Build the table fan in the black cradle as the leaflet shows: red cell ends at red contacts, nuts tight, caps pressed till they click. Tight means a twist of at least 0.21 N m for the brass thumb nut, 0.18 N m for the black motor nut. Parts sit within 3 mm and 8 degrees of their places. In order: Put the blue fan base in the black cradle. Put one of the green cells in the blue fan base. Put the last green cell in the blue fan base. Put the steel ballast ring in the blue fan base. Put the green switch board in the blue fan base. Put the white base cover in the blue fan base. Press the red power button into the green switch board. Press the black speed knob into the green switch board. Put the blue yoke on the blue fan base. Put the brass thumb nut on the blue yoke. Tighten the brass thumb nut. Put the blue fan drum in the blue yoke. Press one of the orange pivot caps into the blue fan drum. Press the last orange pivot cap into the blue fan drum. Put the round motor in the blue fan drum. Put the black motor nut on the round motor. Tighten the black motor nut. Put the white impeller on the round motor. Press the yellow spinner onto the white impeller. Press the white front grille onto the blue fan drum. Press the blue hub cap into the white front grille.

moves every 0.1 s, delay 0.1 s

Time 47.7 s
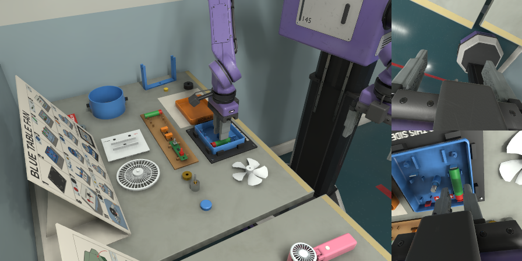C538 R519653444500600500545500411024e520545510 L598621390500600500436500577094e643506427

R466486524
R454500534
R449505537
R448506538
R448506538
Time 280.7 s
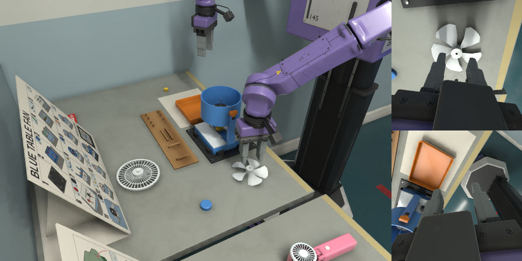C538 R507621515500600500540500592050e540509567 L538657416500600500598500521037e607553417

L500528499
L499526499
L500518500
hold
hold
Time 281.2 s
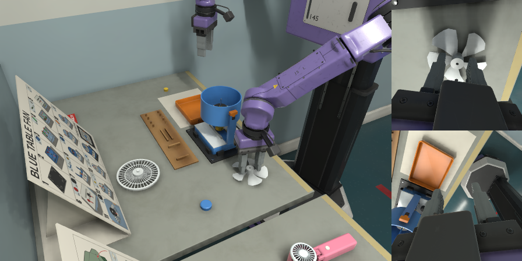C538 R507621515500600500540500592050e540509567 L538666416500600500598500521037e605560418

hold
L500500500
hold
L500500500500500500463
hold
hold
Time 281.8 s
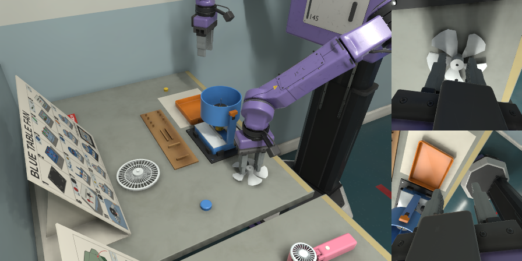C538 R507621515500600500540500592050e540509567 L538666416500600500598500521020e605560418

hold
L500492500
L500478500
L499461502500501500500
L497446505500503500500e512468498
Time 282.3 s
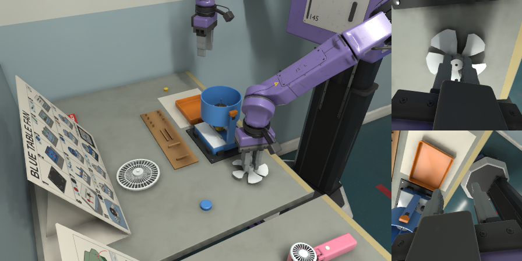C538 R507621515500600500540500592050e540509567 L538660416499600500598501521020e606555418

L496438509500506500500
L494434512500507500500
L493434515500509499500
L492434517500509499500
L490440520500512499500
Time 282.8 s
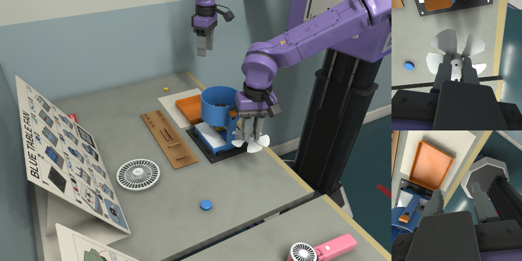C538 R507621515500600500540500592050e540509567 L536634421499600500599501511020e611540419

L488451525500515500500
L484465532500519500500
L481480537500521500500e487502513
L480490539500523500500
L479495540500523500500
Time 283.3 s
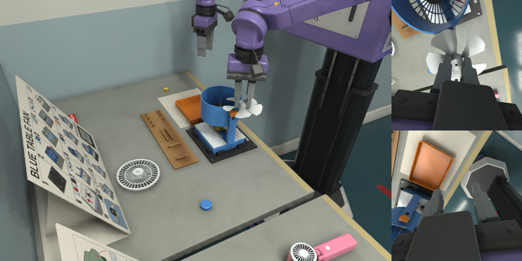C538 R507621515500600500540500592050e540509567 L529619434500600499599500484020e608537425

L479497540501524500500
L479497540500524500500
L481502538500522500500
L484508533500519500500
L488515525500514500500
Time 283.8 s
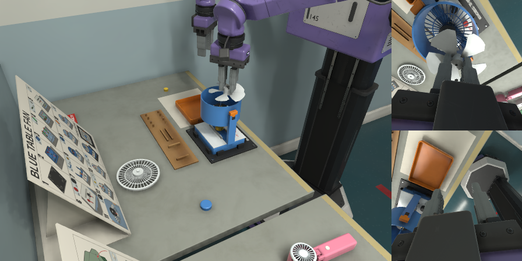C538 R507621515500600500540500592050e540509567 L521619450500600500588500452020e600542433

L492519515500509501500
L496517507
hold
hold
hold
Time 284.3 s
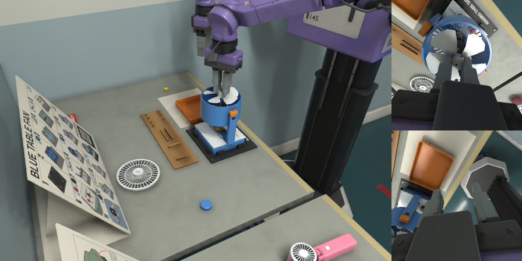C538 R507621515500600500540500592050e540509567 L518625454499600500584500445020e597545435

hold
L500500500
L500502500
L500504500501500499500
L501505500
L501506500
L500506500
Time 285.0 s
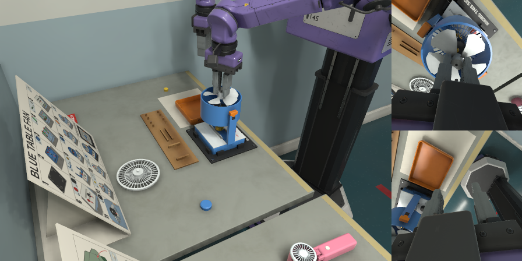C538 R507621515500600500540500592050e540509567 L518626454500600500584500445020e596546435

L500507500
L500507500
L500507500
L500507500
L500507500
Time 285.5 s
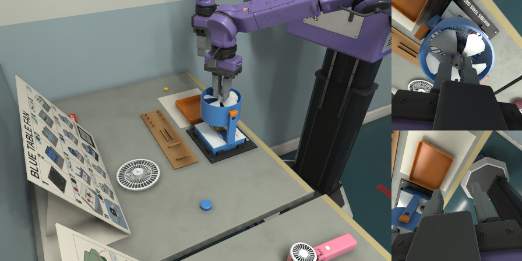C538 R507621515500600500540500592050e540509567 L518629454500600500584500445020e596548435

L500507500
L500507500
L501507500
L501507500
L501507500
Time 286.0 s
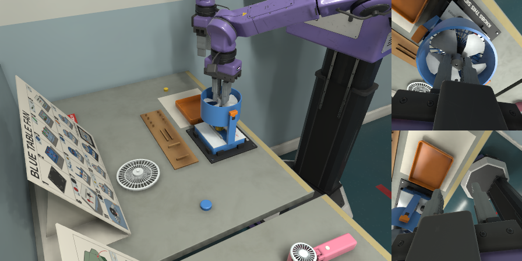C538 R507621515500600500540500592050e540509567 L518632454500600501584500445020e595549435

L500506500
L500504500
L500502500
hold
hold
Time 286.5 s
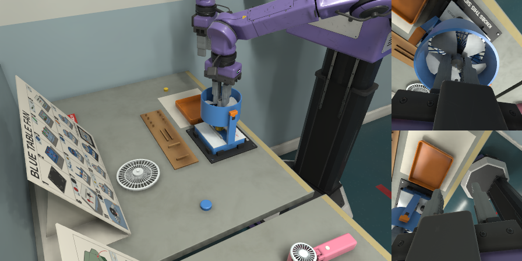C538 R507621515500600500540500592050e540509567 L519634454500600500584500445020e595550435

L500501500500500500512
L500500500499500500500
hold
L500499500
hold
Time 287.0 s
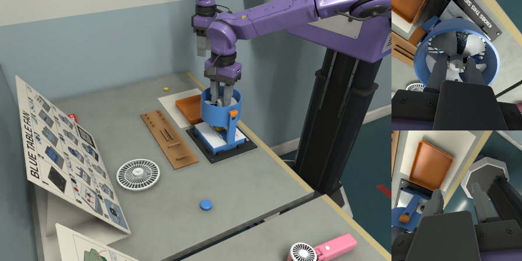C538 R507621515500600500540500592050e540509567 L518634454500600500584500445032e595550436

hold
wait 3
R491508504500504500483 L500488500
R482517508500509500500 L500476500501500500500e505491496
R470529513500515500500 L500466500
R463537517500519500500 L503466498
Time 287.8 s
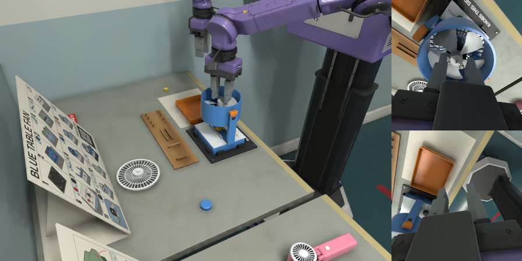C538 R502625517500600500548500588033e536511565 L519627454500600500584500445032e596547435

R458542519500522500500 L516475489
R457544520500523500500e468529488 L532486478
R457543520500523501500e468533491 L545494469
R457543520500523501500e469535493 L553498464
R457543519500523501500e471537493 L555500463
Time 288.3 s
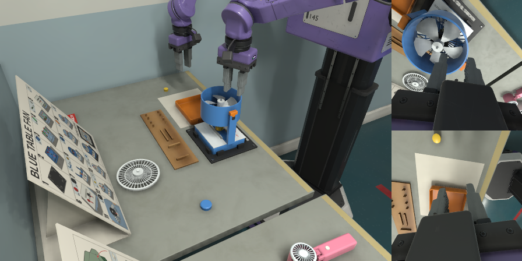C538 R484644525501600500574499568033e523523560 L531621445499600500584501445032e608537424

R458542519500523501500e473539494 L556500464
R464536517500519501500 L556501464
R472528514500515501500 L556501463
R483516508500509501500 L556501463e554496473
L556500463e556500475
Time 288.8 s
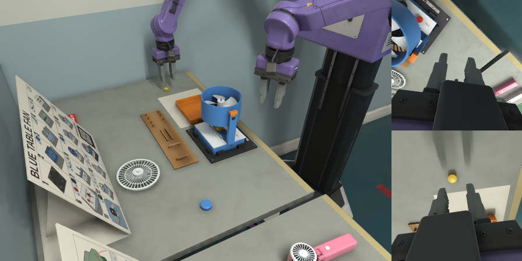C538 R470658532501600500588499547033e514537558 L554621430499600500584501445032e630532411

L556500463e558502478
L556501463e560505481
R500500500 L556501463e561509484
L556501463
L556501463
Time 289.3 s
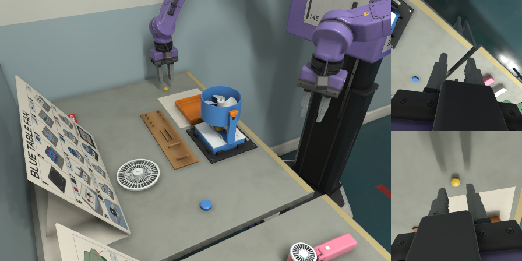C538 R469658532500600500589499546033e514537558 L578621414499600500584501446032e656535403

L556501463
L555501463
L553501465e562536501
L546501471
L535502478
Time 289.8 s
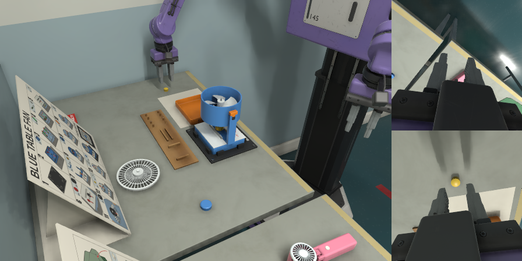C538 R469658532500600500589500546033e514537558 L601620400499600501584501446032e683547403

L521502486
L510501493
hold
hold
hold
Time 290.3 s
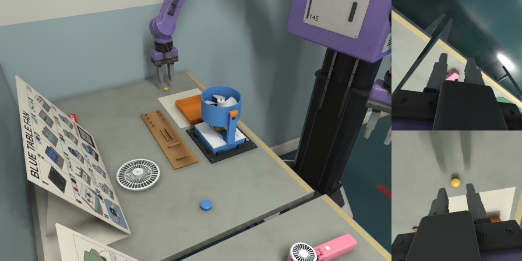C538 R469658532500600500589500546033e514537558 L606621396500600500584500445032e689553404

hold
hold
R499511500
R497522501
R498529501
R498527501
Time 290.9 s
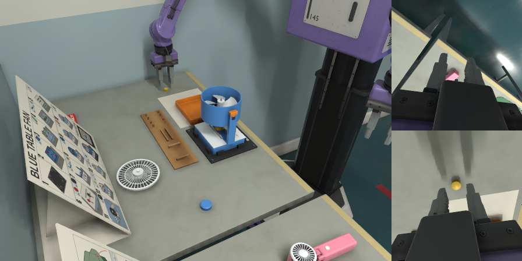C538 R469664532501600500589499546033e512542557 L606621396500600500584500445032e688552404

R499519500
R500509500
hold
hold
hold
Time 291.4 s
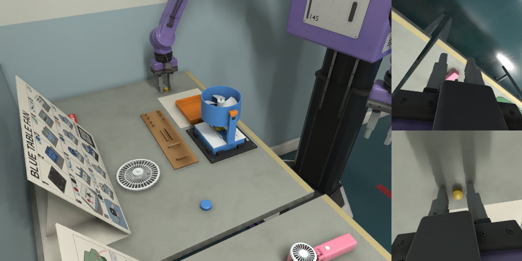C538 R469669532500600500589500546033e511545556 L606621396500600500584500445032e688552404

hold
R500500500500500501467
hold
hold
hold
R500492500
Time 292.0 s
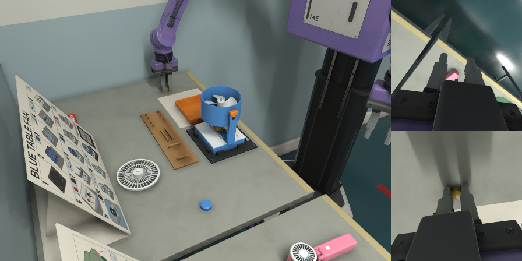C538 R469669532499600500589500546016e511545555 L606621396500600500584500445032e688552404

R500478500
R504466493500498500500e510475507
R513460481500495500500
R521460467500491500500
R528463456500488499500
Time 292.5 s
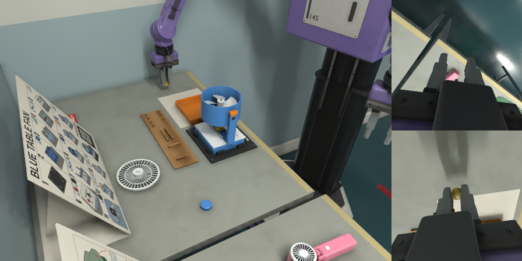C538 R471658528499600500588501548016e515535556 L606621396500600500584500445032e688552404

R531466450500486499500
R533468448500485499500
R533468448500485500500e519480480
R533468447500484500500e519482481
R533468447500484500500e518485482
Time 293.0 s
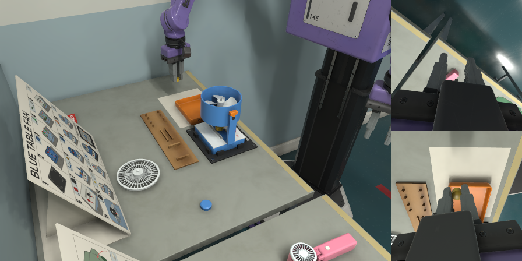C538 R484643507499600500576501565016e524524547 L606621396500600500584500445032e688552404

R533468447500485499500e518487481
R533468447500485499500e518488482
R533468447500485499500e517490481
R533469447500485500500e516493480
R534471446500484500500e515496479
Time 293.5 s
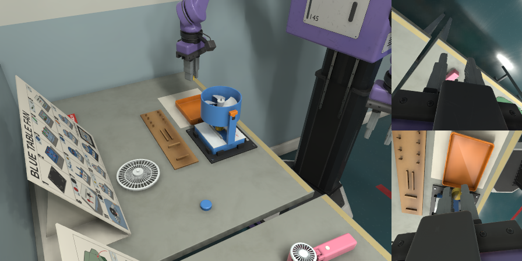C538 R498629485499600500559500581016e532519539 L606621396500600500584500445032e688552404

R535476445500484500500e514500476
R536482444500484500500e512505472
R534492446500485499500
R530503452500486499500
R522513464499489500500
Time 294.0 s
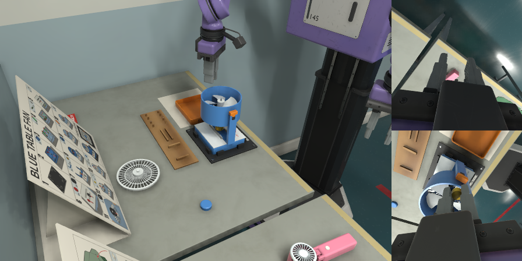C538 R513621462499600501539500592016e537522527 L606621396500600500584500445032e688552404

R514518477499493500500
R507516489 L500500501
R503510496
hold
hold
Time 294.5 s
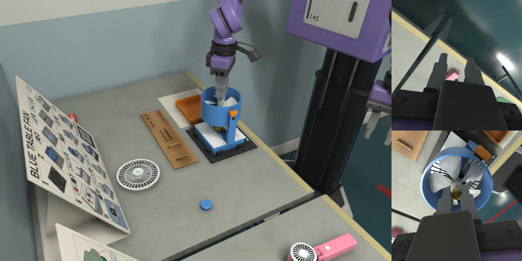C538 R518627454500600500531500595016e538526521 L606621396500600500584500445032e688552404

hold
R499500500
R499502500
R499503500
R499505500
R500505500
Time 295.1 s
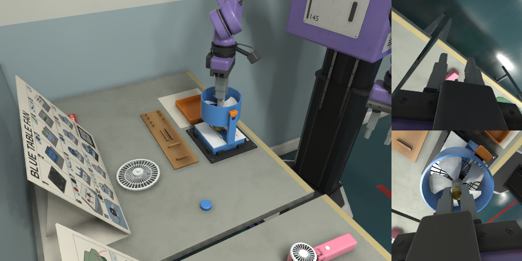C538 R518628454500600500531500595016e537526521 L606621396500600500584500445032e688552404

R500506500
R500506500
R500506500
R500506500
R500506500
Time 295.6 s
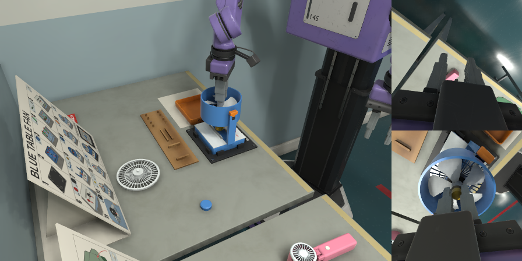C538 R518630454500600500531500595016e537527520 L606621396500600500584500445032e688552404

R500507500
R500509500
R500510500
R500510500
hold
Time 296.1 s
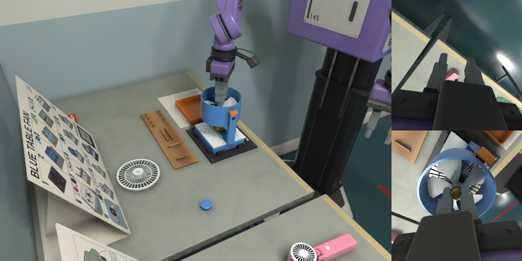C538 R518631454499600500531501595016e537528519 L606621397500600500584500445032e688552404

R499501499
hold
hold
hold
hold
hold
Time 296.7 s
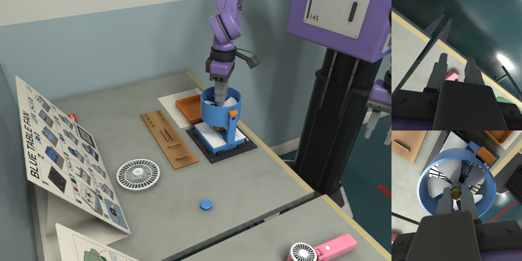C538 R518631454500600500531500595016e537528520 L606621396500600500584500445032e688553404

R500501500500500500512
hold
hold
hold
hold
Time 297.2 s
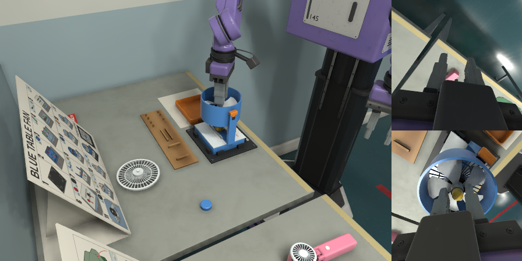C538 R518631454500600500531500595028e537528519 L606621396500600500584500445032e689552404

hold
hold
R500491500
R500482500499500500500
R500476500
R501476500
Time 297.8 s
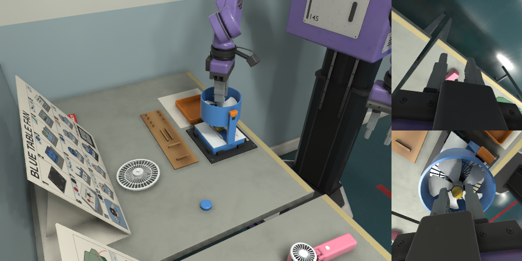C538 R518628454500600500531500595028e538525521 L606621396500600500584500445032e688552404

R500483500
R500491500
hold
hold
hold
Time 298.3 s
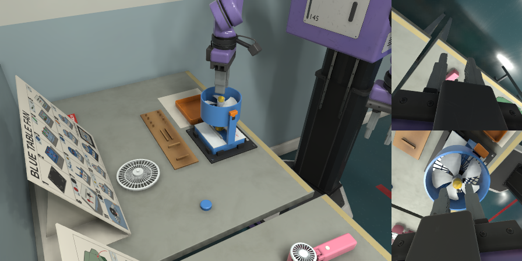C538 R518622453500600499531501595028e539523523 L606621396500600500584500445032e688552404

B501500500
B508500500
B520500500
B534500500
B546500499
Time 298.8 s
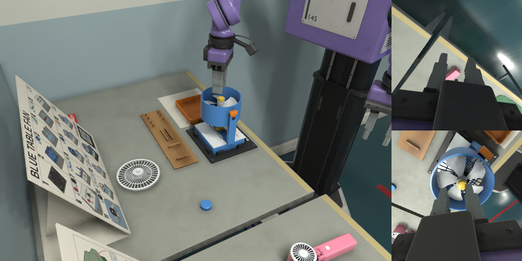C538 R513621449499600499531501595028e533523518 L601620392500600500584500445032e682553399

B554500499
B559500500
B560500500
B556500499
B549500499
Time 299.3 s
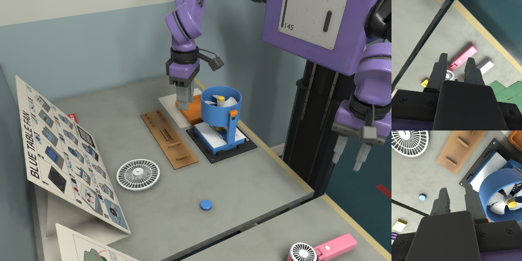C538 R488622429500600499531501595028e509523498 L576621371500600501584500445032e658552379

B539500500
B526500500
R503498503500500500500 B511500500
hold
hold
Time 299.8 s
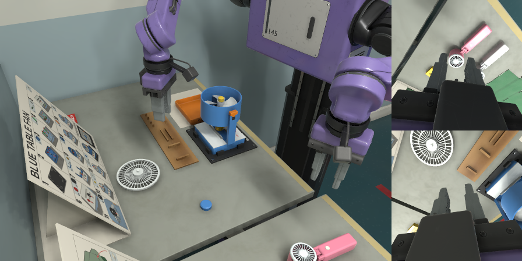C538 R479623421500600500531500595028e500524491 L566621364500600501584500445032e649552371

R501498501
hold
hold
hold
hold
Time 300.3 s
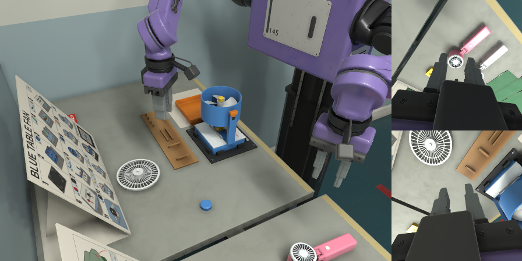C538 R479622422500600500532500595028e500524491 L567621364500600501584500445032e649552372

hold
hold
hold
R494509497500502500517
R489519495500504500500
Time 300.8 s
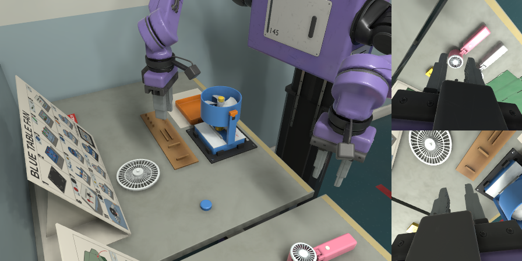C538 R479623422500600500532500595028e500524490 L567621364500600500584500445032e649552372

R481532491500507500500
R475541488500509500500
R471547486500510500500
R470549486500511500500
R470549486500511501500
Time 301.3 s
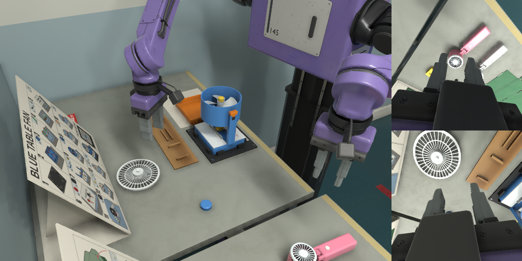C538 R469639417501600500544499590045e495539482 L567621364500600500584500445032e649553372

R472546487500510501500
R476539489499508501500
R482530491499507501500
R489518495
hold
